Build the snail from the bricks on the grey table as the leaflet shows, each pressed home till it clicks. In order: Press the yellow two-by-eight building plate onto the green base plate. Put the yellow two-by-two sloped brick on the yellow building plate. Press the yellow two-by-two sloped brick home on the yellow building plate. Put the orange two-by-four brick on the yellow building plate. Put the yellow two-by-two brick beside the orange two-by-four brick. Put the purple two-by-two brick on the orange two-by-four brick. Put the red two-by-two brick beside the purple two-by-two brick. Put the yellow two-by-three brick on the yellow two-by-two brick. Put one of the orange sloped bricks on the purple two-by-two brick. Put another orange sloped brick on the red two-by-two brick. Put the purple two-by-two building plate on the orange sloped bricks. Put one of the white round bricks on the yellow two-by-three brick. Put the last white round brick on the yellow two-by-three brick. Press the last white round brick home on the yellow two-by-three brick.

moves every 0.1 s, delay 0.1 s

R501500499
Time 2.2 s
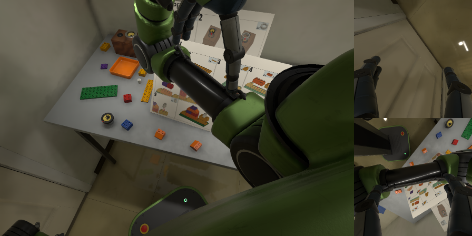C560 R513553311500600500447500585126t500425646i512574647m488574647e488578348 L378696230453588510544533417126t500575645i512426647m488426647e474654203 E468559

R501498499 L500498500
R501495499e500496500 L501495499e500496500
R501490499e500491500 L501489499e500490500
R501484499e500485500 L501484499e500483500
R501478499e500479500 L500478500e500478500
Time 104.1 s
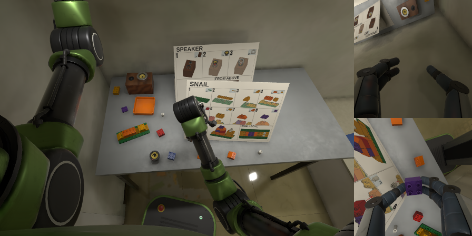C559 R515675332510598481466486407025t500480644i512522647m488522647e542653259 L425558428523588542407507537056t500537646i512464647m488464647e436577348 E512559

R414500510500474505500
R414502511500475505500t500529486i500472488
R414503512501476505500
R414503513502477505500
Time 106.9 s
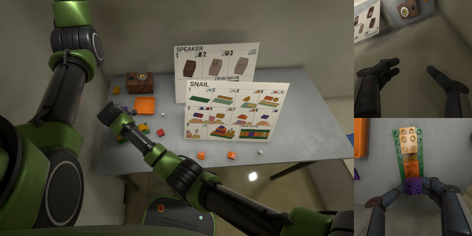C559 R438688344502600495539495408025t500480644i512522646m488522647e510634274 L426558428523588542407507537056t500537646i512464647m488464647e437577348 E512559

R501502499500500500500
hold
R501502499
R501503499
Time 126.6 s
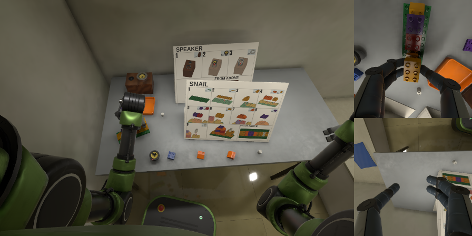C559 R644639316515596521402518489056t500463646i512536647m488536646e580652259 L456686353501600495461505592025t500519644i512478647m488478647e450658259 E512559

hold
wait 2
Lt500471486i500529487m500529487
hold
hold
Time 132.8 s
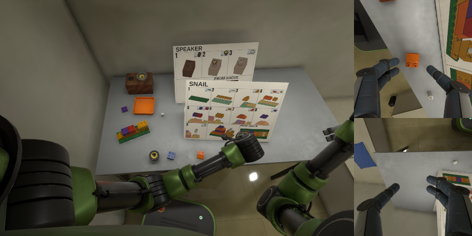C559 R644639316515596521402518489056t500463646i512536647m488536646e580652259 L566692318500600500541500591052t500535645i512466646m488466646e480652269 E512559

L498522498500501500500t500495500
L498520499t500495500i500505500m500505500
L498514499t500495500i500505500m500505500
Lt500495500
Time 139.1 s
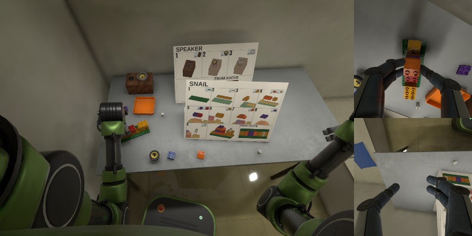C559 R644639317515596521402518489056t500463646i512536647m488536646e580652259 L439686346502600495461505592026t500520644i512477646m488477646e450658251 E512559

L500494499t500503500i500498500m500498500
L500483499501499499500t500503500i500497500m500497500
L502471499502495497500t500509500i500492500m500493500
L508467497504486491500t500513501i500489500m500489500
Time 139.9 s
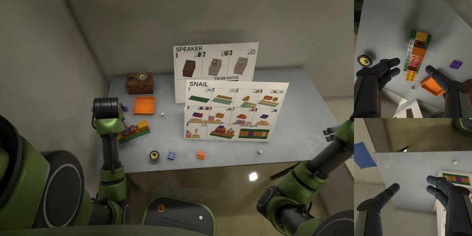C559 R644639316515596521402518489056t500463646i512536647m488536646e580652259 L446674345523597508434510575054t500536645i512465646m488465646e450658251 E512559

L528497499506458471500
L528498499505458471500
L528500499503459471500
L528501498501460471500
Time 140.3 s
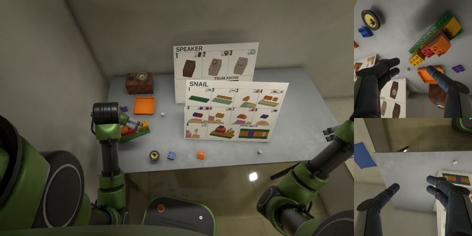C559 R644639316515596521402518489056t500463646i512536647m488536646e580652259 L454673345542587526415528544055t500537645i512465646m488464646e450658244 E512559

L528503497499460471500
L527504496497461471500
L526505496495461471500
L525506497493462472500
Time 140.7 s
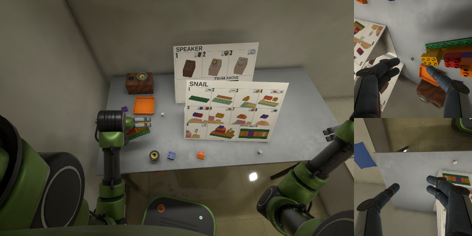C559 R644639316515596521402518489056t500463646i512536647m488536646e580652259 L464674345551572547417555505055t500537645i512465646m488464646e450656237 E512559

L525506498491463473500
L524506499490464475500
L525506499489464476500
L525506500488465477500
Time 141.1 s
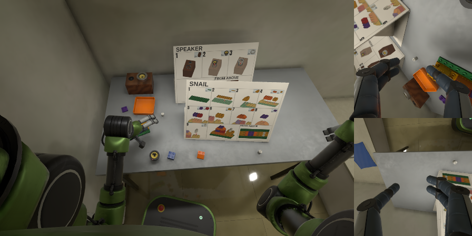C559 R644639317515596521402518489056t500463646i512536647m488536646e580652259 L472676345548562561442575469055t500537645i512465646m488464646e447656235 E512559

L526506500487465478500
L526505501486466479500
L527505500485467480500
L527505499484468482500
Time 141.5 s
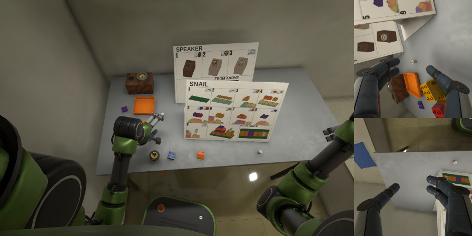C559 R644639317515596521402518489056t500463646i512536647m488536646e580652259 L481678346536562570483578440055t500537645i512465646m488464646e445656237 E512559

L527506497483468483500
L527504496483468485500
L527504493482467486500
L527503491482467487500
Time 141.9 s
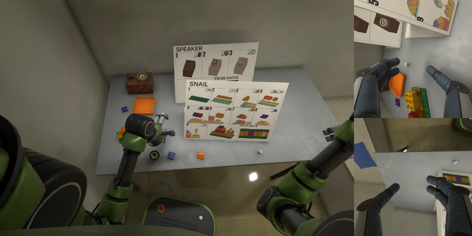C559 R644639316515596521402518489056t500463646i512536647m488536646e580652259 L489679345524568569516567428055t500537645i512465646m488464646e445657243 E512559

L526502489482466488500
L526501488482466488500
L527501485482465488500
L529500483481465488500
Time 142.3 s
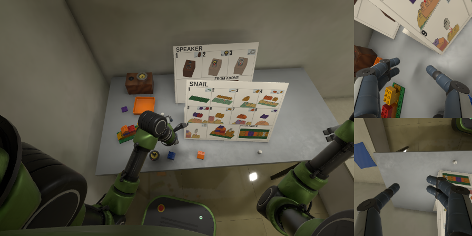C559 R644639316515596521402518489056t500463646i512536647m488536646e580652259 L497680342509579561551549429055t500537645i512465646m488464646e446658250 E512559

L532501479480465489500
L536500476478465489500
L541501472476466489500
L547501467473467490500
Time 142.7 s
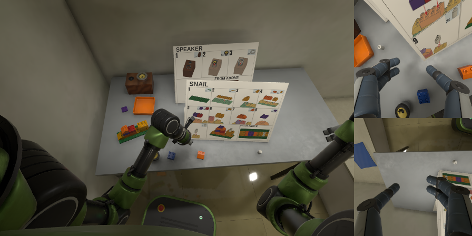C559 R644639316515596521402518489056t500463646i512536647m488536646e580652259 L509681334498592540583524450055t500537645i512465646m488464646e449658256 E512559

L551504462470470490500
L548510462471474492500
L542517466474479494500
L528522476482487496500
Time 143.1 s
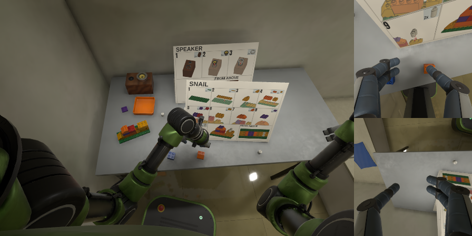C559 R644639316515596521402518489056t500463646i512536647m488536646e580652259 L523683323498599513596505472055t500537645i512465646m488464646e454658262 E512559

L515524486490493498500
L505517494
hold
L499503499
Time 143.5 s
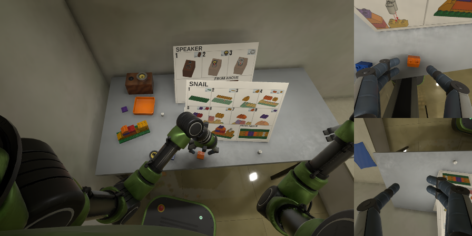C559 R644639316515596521402518489056t500463646i512536647m488536646e580652259 L529690318499600500598501480055t500537645i512465646m488464646e455658262 E512559

hold
hold
hold
L499508499500501499500t500495500i500504500m500505500
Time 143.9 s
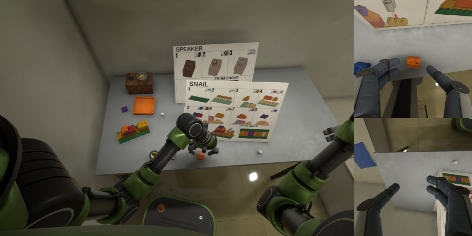C559 R644639316515596521402518489056t500463646i512536647m488536646e580652259 L529690318500600500598500480055t500537645i512465646m488464646e455658262 E512559

L499516498
L499522498
L499521498500501500500t500495500i500504500m500505500
Li500504500m500505500
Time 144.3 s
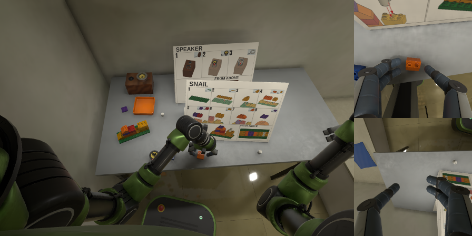C559 R644639316515596521402518489056t500463646i512536647m488536646e580652259 L529696318500600500598500479045t500531645i512469646m488469646e454658260 E512559

L499507499t500496500i500504500
Lt500496500i500504500m500504500
Lt500496500i500504500m500504500
Lt500496500i500504500m500504500
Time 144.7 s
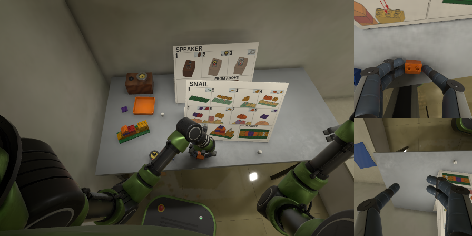C559 R644639316515596521402518489056t500463646i512536647m488536646e580652259 L529698318500600500598500478035t500526645i512474646m488474646e453658260 E512559

Lt500496500i500504500m500504500
Lt500496500i500504500m500504500
Lt500496500m500504500
Lt500500501i500499500m500500501
Lt500488496i500508498m500509497
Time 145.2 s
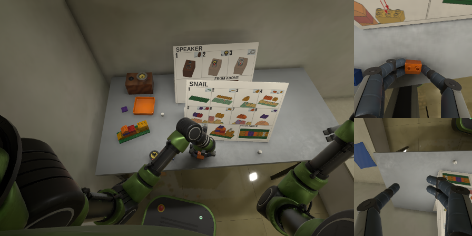C559 R644639316515596521402518489056t500463646i512536647m488536646e580652259 L529698318500600500598500478029t500523646i512477646m488477647e453658260 E512559

L498493500t500475489i500518494m500519493
L496481502502501501500t500467482i500526490m500527488
L485472508507505503500
L468471516514511507500t500470484i500527489m500528488
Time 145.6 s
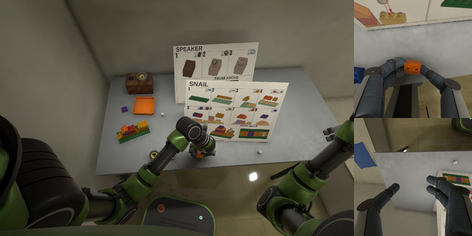C559 R644639316515596521402518489056t500463646i512536647m488536646e580652259 L528694319499600502597501477025t500519644i512477646m488478646e454658260 E512559

L451477525521518512500t500471485
L440484531527524515500
L439489532528530517500
L444493530526534518500
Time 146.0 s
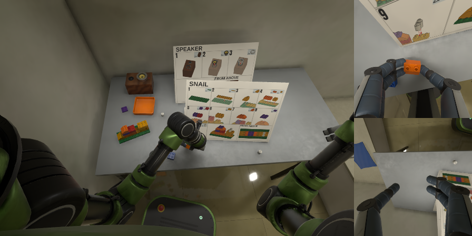C559 R644639316515596521402518489056t500463646i512536647m488536646e580652259 L509687330489594533585526455025t500519644i512477646m488478646e450658256 E512559

L454495527523537518500
L463496524520538517500
L472497521518539516500
L478497519515540515500
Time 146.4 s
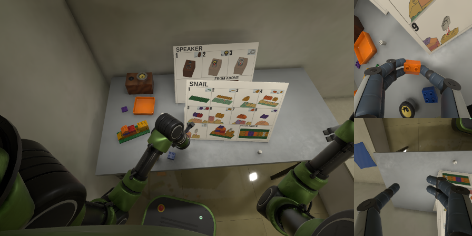C559 R644639316515596521402518489056t500463646i512536647m488536646e580652259 L498686338491583555559549436025t500519644i512477646m488478646e446658251 E512559

L484496517514540513500
L487495516512540512500
L490494514511540512500
L491492513510540511500
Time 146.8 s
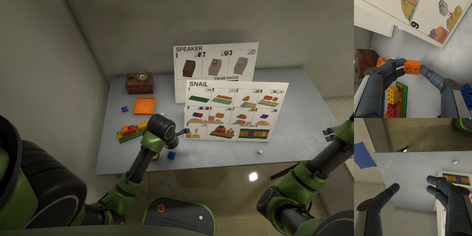C559 R644639316515596521402518489056t500463646i512536647m488536646e580652259 L494684343508574567520565426025t500519644i512477646m488478646e445658248 E512559

L492490511510539511500
L492489509509539510500
L491489508509539511500
L490489506509538511500
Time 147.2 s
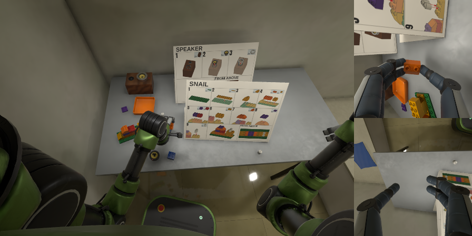C559 R644639316515596521402518489056t500463646i512536647m488536646e580652259 L492681347529569566480572434025t500519644i512477646m488478646e446658247 E512559

L489489505509538511500
L487489503508538512500
L485489503508538513500
L482489502508538513500
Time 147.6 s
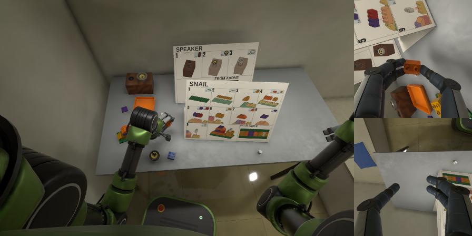C559 R644639316515596521402518489056t500463646i512536647m488536646e580652259 L489677349547568556447573456025t500519644i512477646m488478646e447658248 E512559

L480490501508537514500
L477490501508537515500
L474491500508537517500
L471491501508538518500
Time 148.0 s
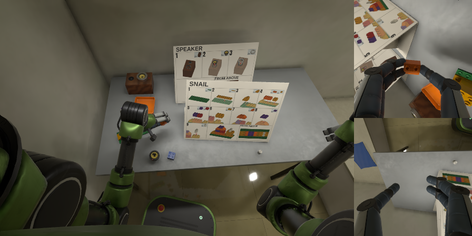C559 R644639316515596521402518489056t500463646i512536647m488536646e580652259 L482674349556572541425565489025t500519644i512477646m488478646e449658251 E512559

L468492500507538520500
L466492499507538521500t500472486m500529487
L464493499506538523500
L463494498505539524500
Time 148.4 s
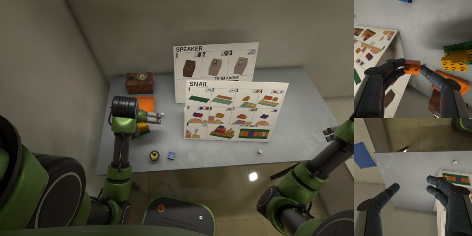C559 R644639316515596521402518489056t500463646i512536647m488536646e580652259 L470672348551583521416543533025t500520644i512477646m488478646e450658255 E512559

L461495497503539525500
L460494497502540526500
L460495497501540527500
L459496498499541528500
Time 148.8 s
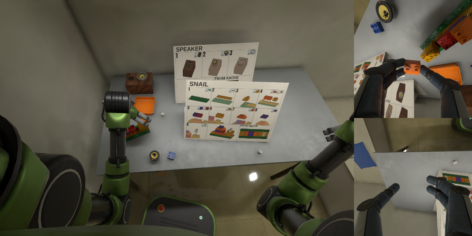C559 R644639316515596521402518489056t500463646i512536647m488536646e580652259 L459671347534594506427523565025t500520644i512477646m488478646e450658258 E512559

L461501500499539527500
L464508501498535525500
L472516501498526519500
L483522500499516512500
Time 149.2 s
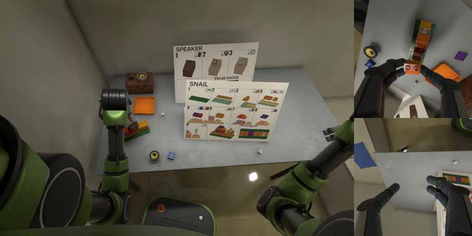C559 R644639316515596521402518489056t500463646i512536647m488536646e580652259 L447673347507600495454507589025t500520644i512477646m488478646e450658259 E512559

L492520499
hold
L499506499
hold
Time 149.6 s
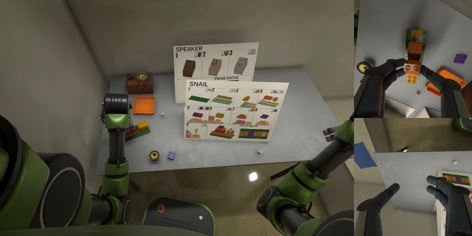C559 R644639316515596521402518489056t500463646i512536647m488536646e580652259 L445678348502600495460506591025t500520644i512477646m488478646e450658256 E512559

hold
hold
L500503500500501500500t500472487i500528488
L500508500
L500513500
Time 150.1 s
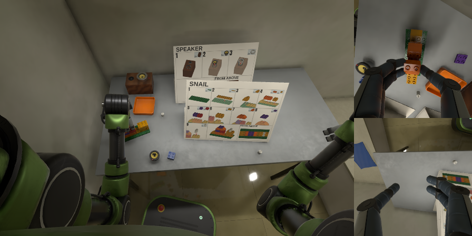C559 R644639316515596521402518489056t500463646i512536647m488536646e580652259 L445679348502600495460505592025t500520644i512477646m488478646e450658256 E512559

L499516499500501500500
L498514499
L497510498
L498506498
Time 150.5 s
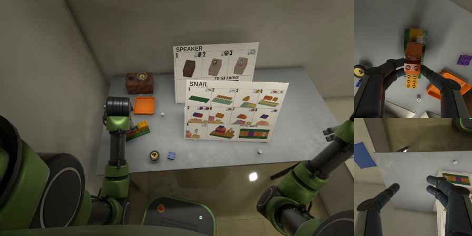C559 R644639316515596521402518489056t500463646i512536647m488536646e580652259 L445684348502600495461506592025t500520644i512478646m488478646e450658254 E512559

L498504499
hold
L499502500
hold
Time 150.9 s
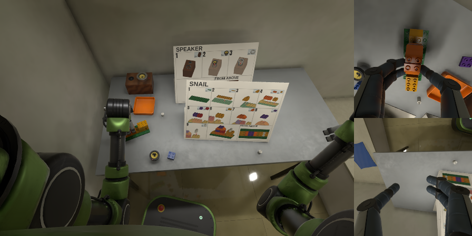C559 R644639316515596521402518489056t500463646i512536647m488536646e580652259 L444685348502600495461505592025t500520644i512478646m488478646e450658254 E512559

L499503499
L499505499
L499508499
L499509499
L499511499
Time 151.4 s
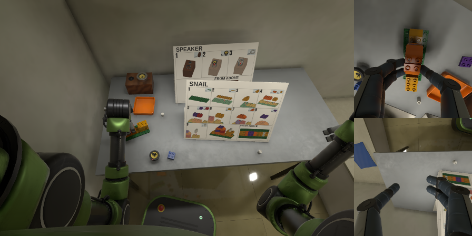C559 R644639317515596521402518489056t500463646i512536647m488536646e580652260 L444685348502600496461505592025t500520644i512478646m488478646e449658254 E512559

L499512499t500470484i500526490m500527489
L499513499
L499513499499500500500
hold
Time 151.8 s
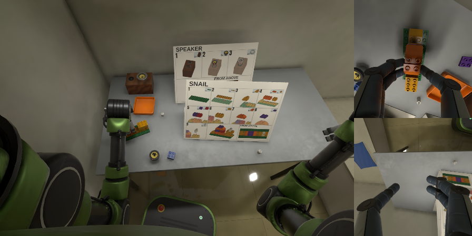C559 R644639317515596522402518489056t500463646i512536647m488536646e580652260 L444685349502600496461505592025t500519643i512477646m488477646e449658254 E512559

hold
L499506499
L499500499
L499497499
L499495499
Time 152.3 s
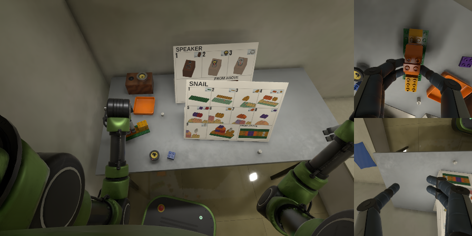C559 R644639317515596521402518489056t500463646i512536647m488536646e580652259 L444685348502600495461506592025t500519643i512477646m488477646e450658254 E512559

hold
L500495498
L500497498
hold
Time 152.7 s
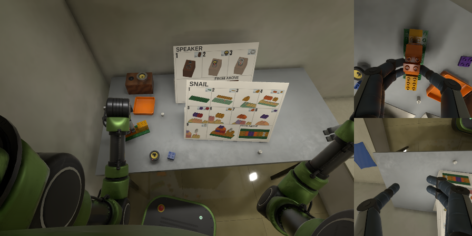C559 R644639316515596521402518489056t500463646i512536647m488536646e580652259 L444683348502600495461505592025t500519643i512477646m488477646e450658254 E512559

hold
hold
L500501501497501500500
L500502502495501500500
L500503502495501500500
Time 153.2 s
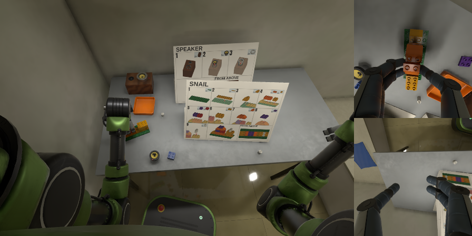C559 R644639316515596521402518489056t500463646i512536647m488536646e580652259 L445684348502600492462508592025t500519643i512477646m488477646e450658255 E512559

L498503501
L498503499
L498503499
hold
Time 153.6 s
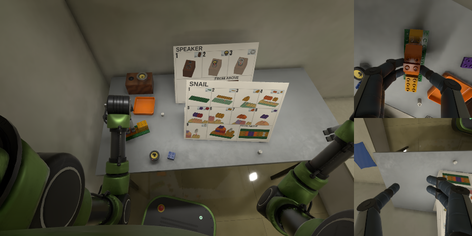C559 R644639316515596521402518489056t500463646i512536647m488536646e580652259 L444685348502599490462510592025t500519643i512477646m488477646e450658257 E512559

L499503499
L499504499
L499505499
L499507499
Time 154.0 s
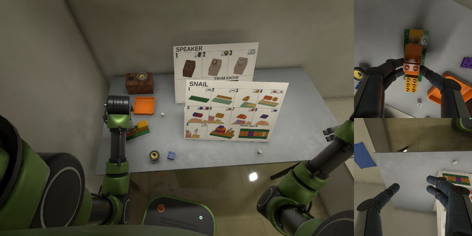C559 R644639317515596521402518489056t500463646i512536647m488536646e580652259 L444685348501600490462510592025t500518643i512476646m488477646e450658257 E512559

L499508499
L499509499
L499509499
L499509499
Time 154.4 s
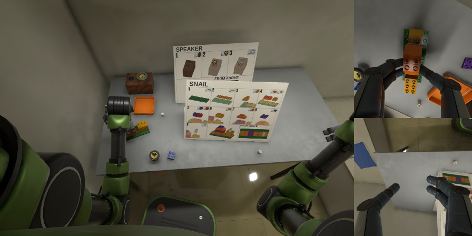C559 R644639317515596521402518489056t500463646i512536647m488536646e580652259 L444686349501600490462510592025t500518643i512476646m488477646e450658257 E512559

L499511499
hold
hold
hold
L499505498t500478491i500521493m500522493
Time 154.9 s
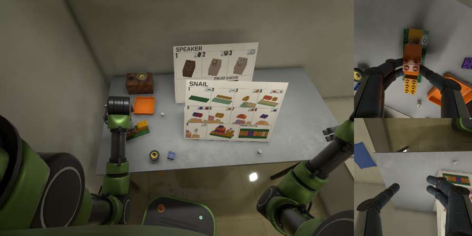C559 R644639317515596521402518489056t500463646i512536647m488536646e580652260 L444686349502600490462510592025t500518642i512476646m488476646e449658258 E512559

L499500498t500492497i500508498m500508498
L499498498t500501500i500499500m500499500
L499495499t500502500i500498500m500498500
L499489498t500503500i500497500m500497500
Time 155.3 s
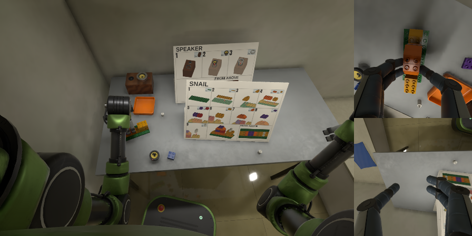C559 R644639316515597521402518489056t500463646i512536647m488536646e580652259 L444686348502599490462510592029t500520643i512474646m488474647e450658257 E512559

L500483498t500503500i500497500m500497500
L500484499t500511501i500493500m500493500
Lt500510502i500494500
Lt500509502i500496500
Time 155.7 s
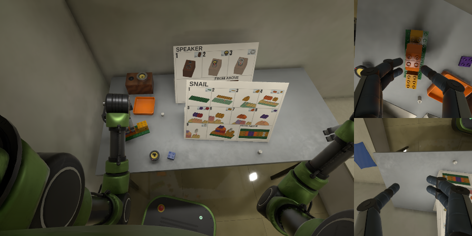C559 R644639316515596521402518489056t500463646i512536647m488536646e580652259 L444681348501599490462510592045t500530644i512468646m488468647e450658258 E512559

hold
Lt500503501
hold
Lt500503501i500498501m500498501
Lt500512503i500488503m500488503
Lt500525503i500474503m500474503
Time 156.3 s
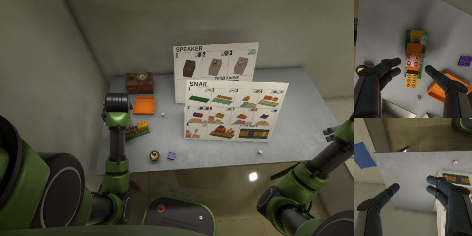C559 R644639316515596521402518489056t500463646i512536647m488536646e580652259 L444681348501599490462510592052t500535646i512466647m488466647e450658258 E512559

Lt500532501i500465500m500469500
Lt500529498i500474498m500471497
Lt500519496i500482496m500481496
hold
